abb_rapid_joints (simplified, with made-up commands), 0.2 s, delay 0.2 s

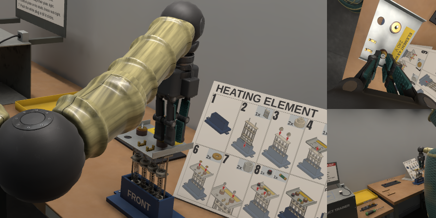R joints 89 60 102 101 92 102 -66, 738 -367 215, -1 0 -100, 95 30 -1, 16. Torso joints 596. Camera 169 -1254 646, 49 80 -34, 86 -50 9
MoveAbsJ [89.4,59.6,102.4,101.0,92.5,102.1,-65.8], v10, fine, tool0;
g_MoveTo 16.2;
Set_torso [595.8];

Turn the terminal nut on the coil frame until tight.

MoveAbsJ [89.0,58.4,102.9,100.3,91.7,101.7,-112.9], v40, fine, tool0;
